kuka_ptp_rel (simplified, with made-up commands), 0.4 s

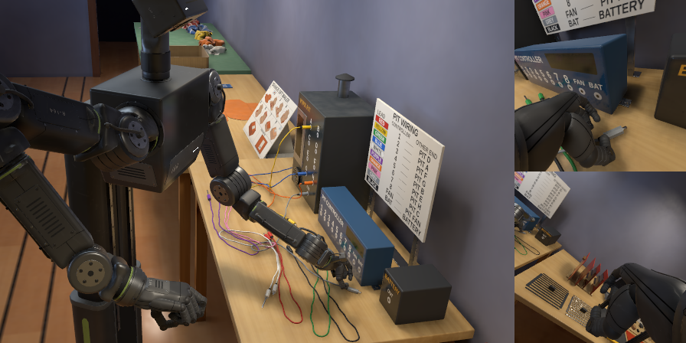R joints 29 127 -82 132 -126 -24 -158, 300 -402 345, 31 14 -94, 85 40 34, 13, tips 14 22 91, 14 58 91, 6 37 62, -9 34 56, -18 33 50. L joints 10 12 -22 68 -34 -61 129, 521 277 22, 49 -6 -87, -13 -99 0, 14, tips 14 -21 90, 14 -58 92, 5 -37 62, -8 -34 56, -18 -33 50. Torso joints 934. Base. Camera 607 -1106 994, -24 87 -42, 95 29 5

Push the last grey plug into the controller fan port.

R: PTP_REL {A1 0.06, A2 0.06, A3 -0.07, A4 0.09, A5 0.02, A6 0.01, A7 -0.07}
R: GRIP(13.3)
L: PTP_REL {A1 2.15, A2 -1.31, A3 -0.40, A4 -6.67, A5 -1.98, A6 3.39, A7 3.03}
L: GRIP(14.0)
